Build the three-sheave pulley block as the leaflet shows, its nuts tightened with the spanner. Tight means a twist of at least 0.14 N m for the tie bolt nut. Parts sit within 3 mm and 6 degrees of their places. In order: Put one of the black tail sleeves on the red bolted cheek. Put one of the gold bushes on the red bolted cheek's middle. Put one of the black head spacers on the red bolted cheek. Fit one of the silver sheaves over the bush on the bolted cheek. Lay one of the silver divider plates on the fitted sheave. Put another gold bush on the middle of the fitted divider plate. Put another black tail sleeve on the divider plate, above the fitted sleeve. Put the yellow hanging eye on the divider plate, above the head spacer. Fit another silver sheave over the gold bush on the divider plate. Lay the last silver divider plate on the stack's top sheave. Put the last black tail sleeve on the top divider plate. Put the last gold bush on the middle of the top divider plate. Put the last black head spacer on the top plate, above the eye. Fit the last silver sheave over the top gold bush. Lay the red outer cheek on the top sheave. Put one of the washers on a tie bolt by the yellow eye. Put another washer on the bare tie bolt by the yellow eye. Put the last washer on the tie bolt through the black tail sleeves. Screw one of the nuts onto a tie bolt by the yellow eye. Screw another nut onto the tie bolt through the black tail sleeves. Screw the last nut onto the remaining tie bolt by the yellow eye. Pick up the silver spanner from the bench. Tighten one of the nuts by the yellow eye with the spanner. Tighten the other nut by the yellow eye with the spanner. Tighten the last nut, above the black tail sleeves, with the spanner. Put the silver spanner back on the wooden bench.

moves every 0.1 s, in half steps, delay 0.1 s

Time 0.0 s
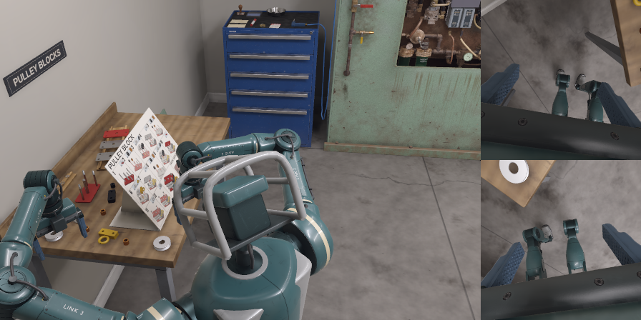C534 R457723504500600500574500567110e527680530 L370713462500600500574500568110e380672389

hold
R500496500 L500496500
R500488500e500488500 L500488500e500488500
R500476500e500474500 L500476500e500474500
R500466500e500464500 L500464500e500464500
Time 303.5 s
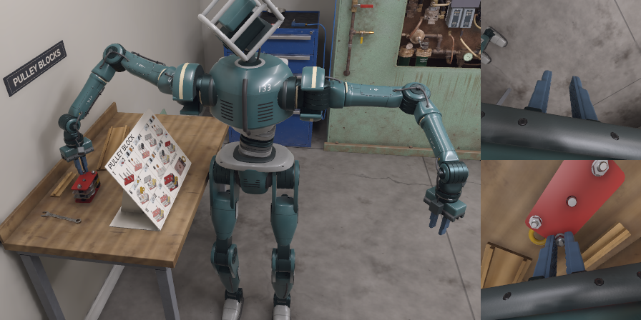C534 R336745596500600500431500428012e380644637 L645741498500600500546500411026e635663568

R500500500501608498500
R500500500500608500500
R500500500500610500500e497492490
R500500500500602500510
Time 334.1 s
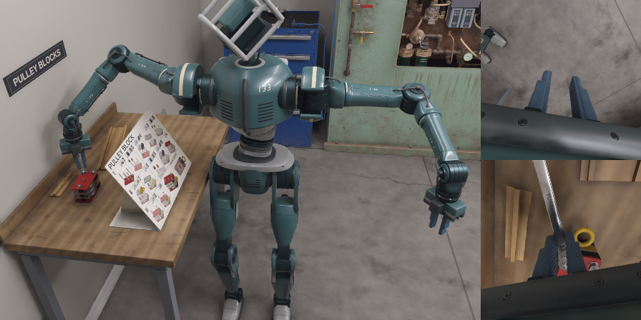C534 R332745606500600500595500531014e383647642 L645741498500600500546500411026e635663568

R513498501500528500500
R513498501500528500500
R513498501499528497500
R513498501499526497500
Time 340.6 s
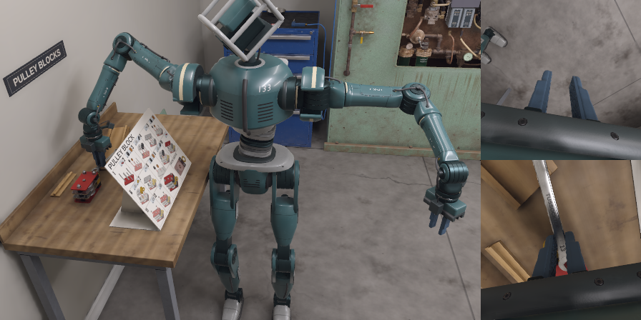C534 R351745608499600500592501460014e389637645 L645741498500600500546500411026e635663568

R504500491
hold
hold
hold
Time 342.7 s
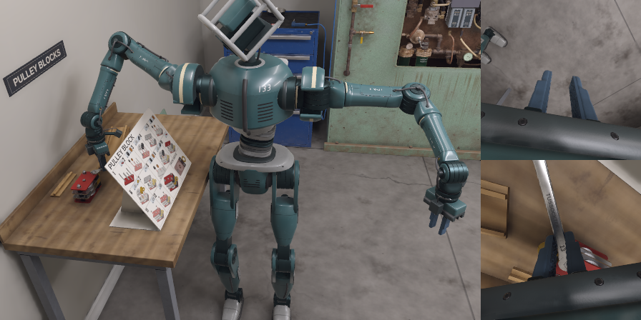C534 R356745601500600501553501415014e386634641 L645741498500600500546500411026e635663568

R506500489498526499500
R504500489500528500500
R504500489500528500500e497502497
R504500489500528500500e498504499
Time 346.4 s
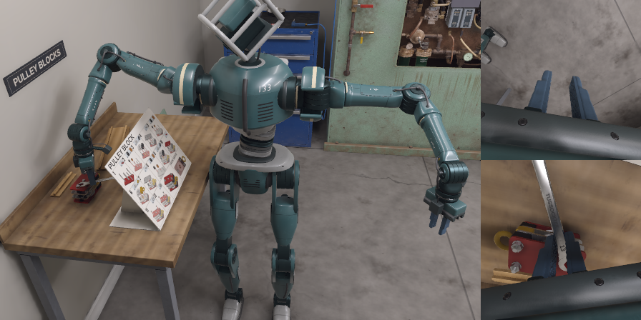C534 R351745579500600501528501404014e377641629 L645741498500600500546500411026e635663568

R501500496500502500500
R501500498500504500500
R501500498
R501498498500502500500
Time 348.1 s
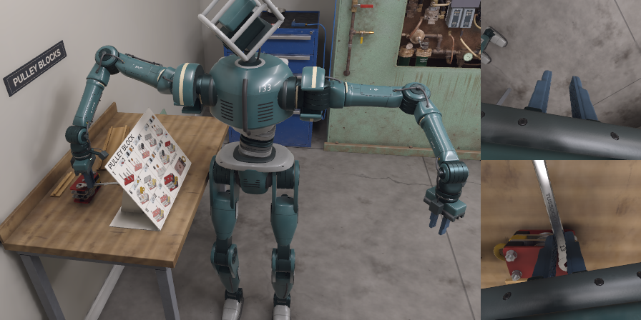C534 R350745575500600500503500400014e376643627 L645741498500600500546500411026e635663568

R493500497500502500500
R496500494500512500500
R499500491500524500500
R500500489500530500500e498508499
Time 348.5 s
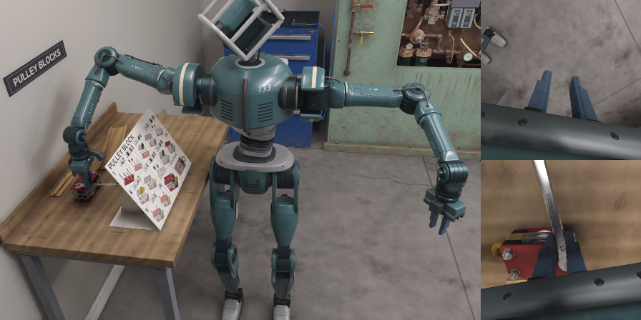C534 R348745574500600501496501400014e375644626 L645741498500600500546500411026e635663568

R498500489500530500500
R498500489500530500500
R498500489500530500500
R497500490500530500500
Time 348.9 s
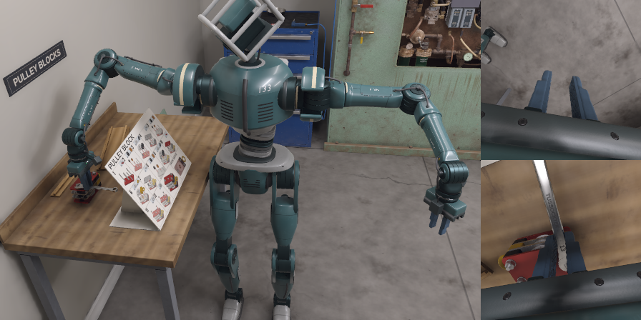C534 R348745571500600501474501403014e375645625 L645741498500600500546500411026e635663568

R495500490500530500500
R495500490500530500500
R495500490500530500500
R495500492500530500500
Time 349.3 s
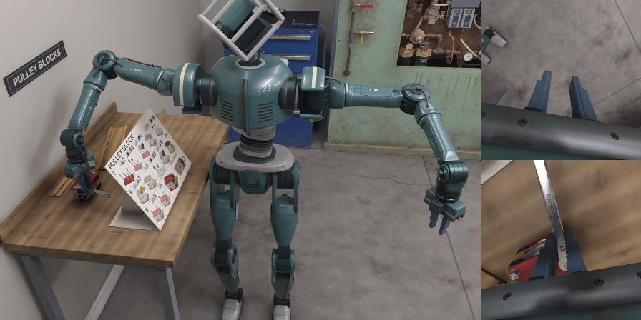C534 R347745569500600501453501412014e374646624 L645741498500600500546500411026e635663568

R495500492500530500500
R493500491500530500500
R493500491500530500500
R492500493500530500500
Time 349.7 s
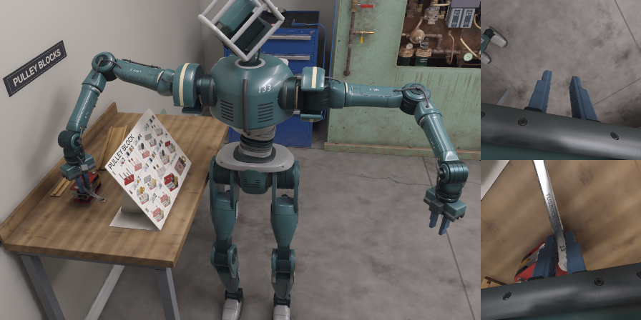C534 R346745567500600501437501422014e373647622 L645741498500600500546500411026e635663568

R492500493500530500500
R492500493500532500500
R491500495500530500500
R495500496500518500500
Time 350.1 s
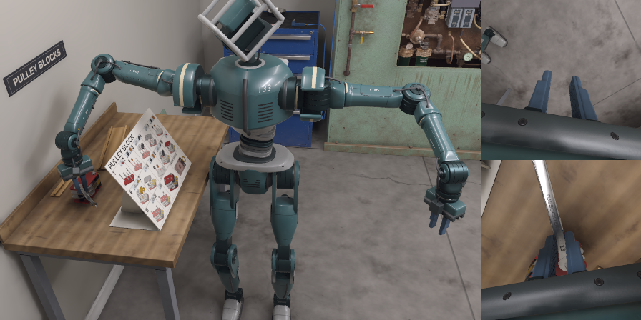C534 R345745565500600500419500441014e372648621 L645741498500600500546500411026e635663568

R498500499
hold
hold
R496500499500512500500
R493500497500522500500
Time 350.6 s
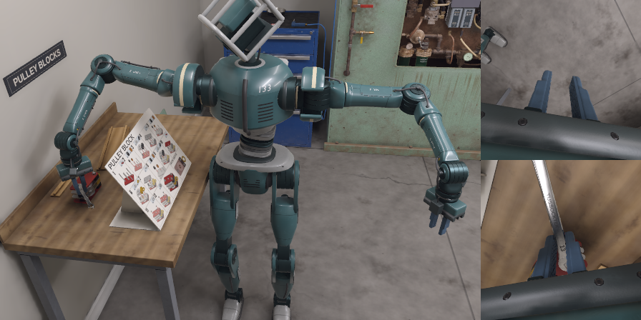C534 R344745565500600500417500445014e372649620 L645741498500600500546500411026e635663568

R491500496500526500500
R491500496500526500500
R493500497500526500500
R493500497500526500500
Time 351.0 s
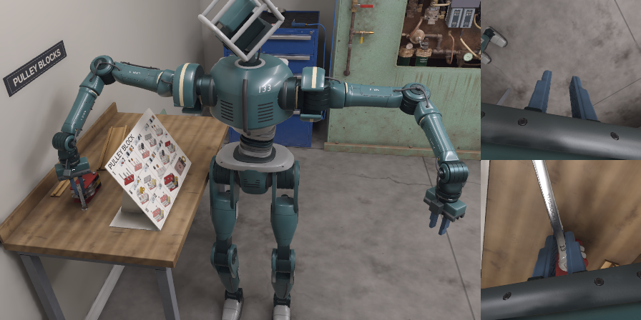C534 R343745564500600500409500459014e372649620 L645741498500600500546500411026e635663568

R493500497500526500500
R493500497500526500500
R494500498500520500500
R496500500500514500500
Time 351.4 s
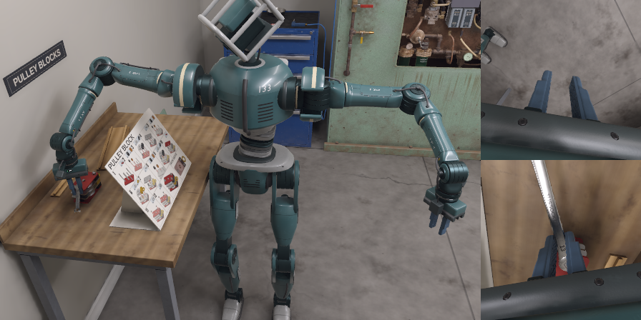C534 R341745563500600500404500474014e371650619 L645741498500600500546500411026e635663568

R496500500500512500500
R498500499500512500500
R498500499500512500500
R498500499500512500500
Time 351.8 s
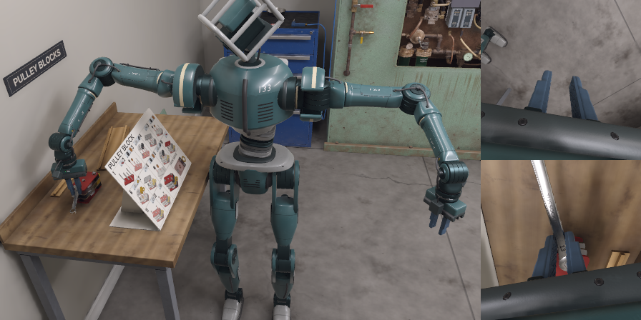C534 R340745563500600500401500483014e371650618 L645741498500600500546500411026e635663568

R498500499500510500500
R498500499500510500500
R498500499500512500500
R498500499500512500500e500506504
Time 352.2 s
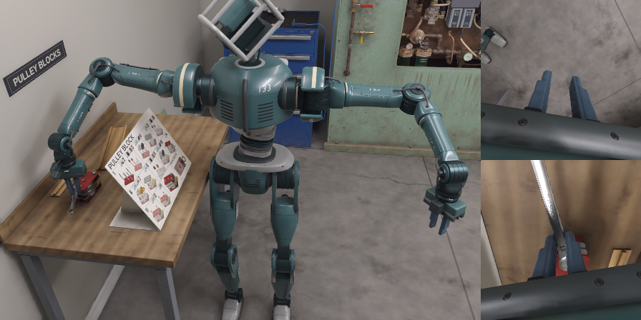C534 R339745563500600500401500489014e371651618 L645741498500600500546500411026e635663568

R498500499500512500500
R498500499500512500500
hold
hold
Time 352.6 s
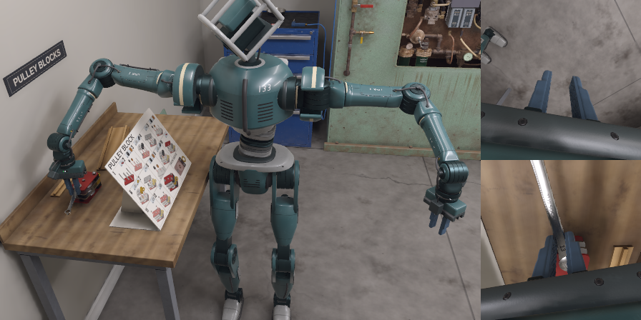C534 R339745563500600500400500494014e371652618 L645741498500600500546500411026e635663568

hold
R503500499500500500500
R504496500500494500500
R504478500
R500462500500494500500
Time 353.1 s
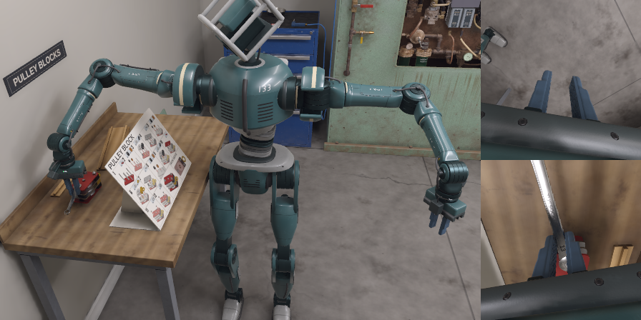C534 R338745563500600500400500495014e371651618 L645741498500600500546500411026e635663568

R487470495500478500500
R473492487500456500500
R461520483500444500500
R460538483500442500500
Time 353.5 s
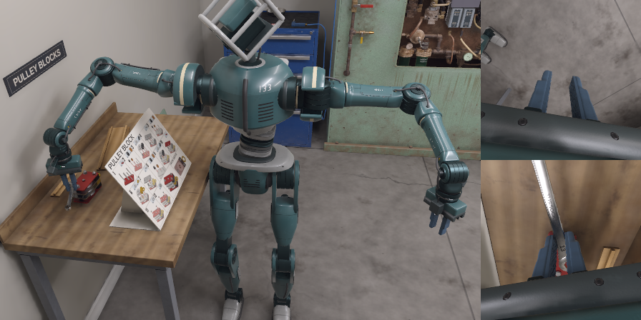C534 R336740562500600500403500477014e371651619 L645742498500600500546500411026e635663568

R461548483500442500500
R461548483499440502500
R461548483499440502500
R461548483500440500500
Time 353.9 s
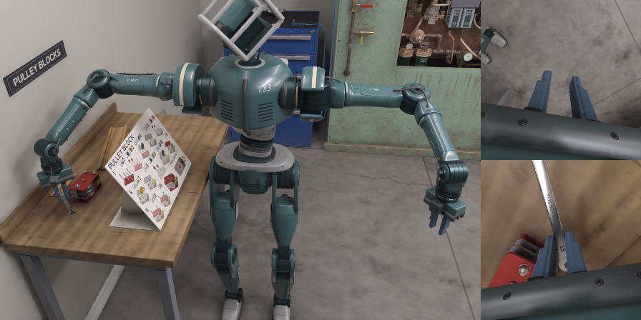C534 R328749558500600500421501438014e369660610 L645741498500600500546500411026e635663568

R461546483500442500500
R465542485499446502500
R472532489499456502500
R479522492499470502500
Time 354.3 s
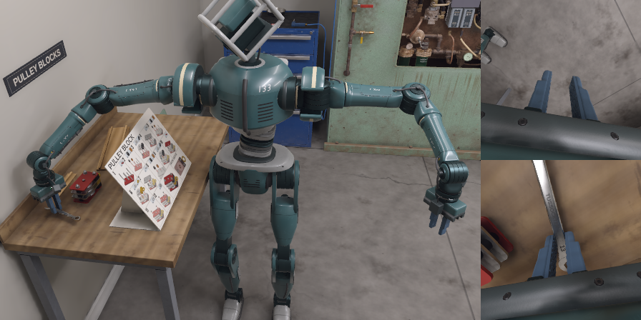C534 R320759554501600500453501412014e368671601 L645741498500600500546500411026e635663568

R489512496500484500500
hold
hold
hold
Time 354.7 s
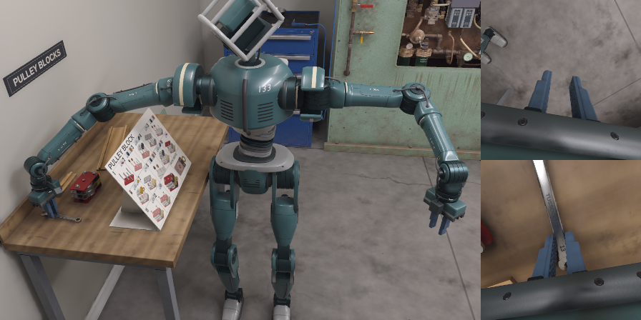C534 R317762553500600500467501406014e369675596 L645741498500600500546500411026e635663568

R500500500
R500506500
hold
R500504500
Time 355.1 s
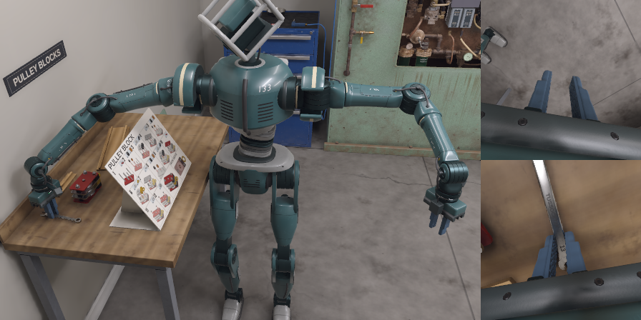C534 R317763553500600500467500406014e369675596 L645741498500600500546500411026e635663568

hold
hold
R500500500499500502512
hold
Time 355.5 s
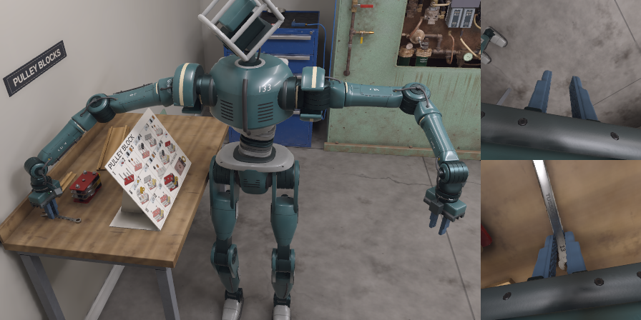C534 R317763553501600500467500406014e369676596 L645741498500600500546500411026e635663568

hold
hold
R500498500
R500482500
R503460499
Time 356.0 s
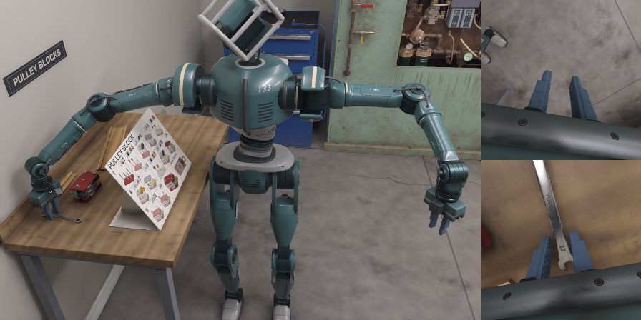C534 R317763553500600500467500406026e369675597 L645741498500600500546500411026e635663568

R507436498
R519422496500500500514
R541424494
R563434492
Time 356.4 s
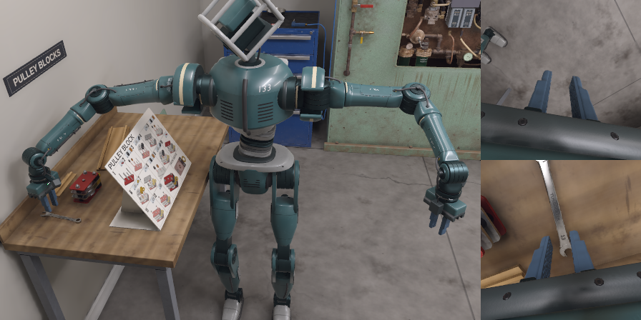C534 R318753553499600500467500406026e368668602 L645741498500600500546500411026e635663568

R574440490
R577442489501500498500
R574446490
R570450490
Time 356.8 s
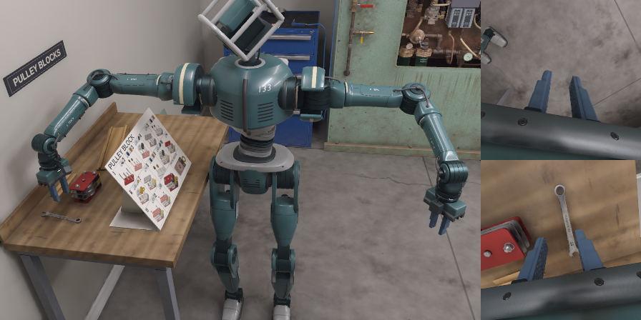C534 R331739551499600500467500406040e369658612 L645741498500600500546500411026e635663568

R557462492e506488524
R539474493
R520488497
hold
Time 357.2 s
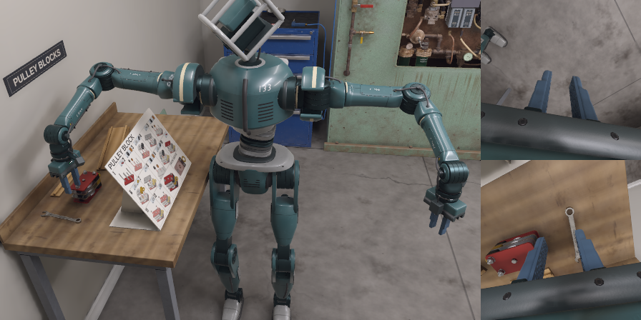C534 R345729549499600500467500406040e371654617 L645741498500600500546500411026e635663568

R500500500
hold
hold
hold
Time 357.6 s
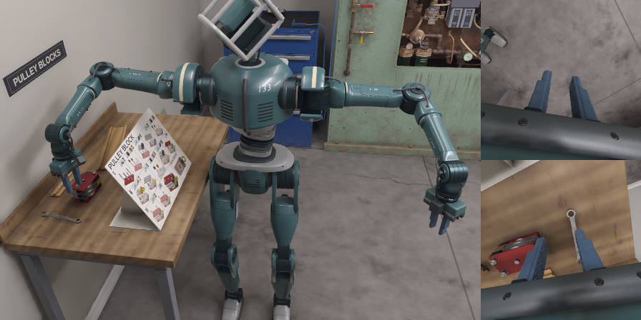C534 R346728549500600500467500406040e371654617 L645741498500600500546500411026e635663568

hold
hold
hold
hold
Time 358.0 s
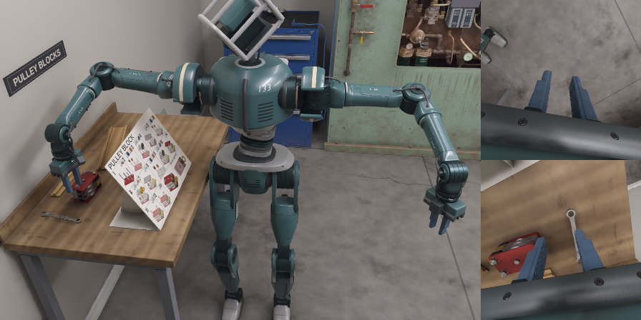C534 R346728549500600500467500406040e371654617 L645741498500600500546500411026e635663568

hold
hold
hold
hold
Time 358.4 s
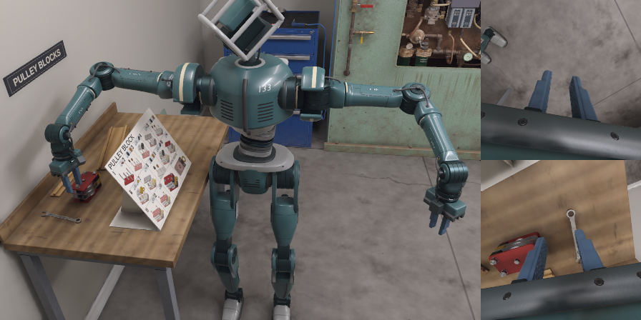C534 R346728549500600500467500406040e371654617 L645741498500600500546500411026e635663568

done
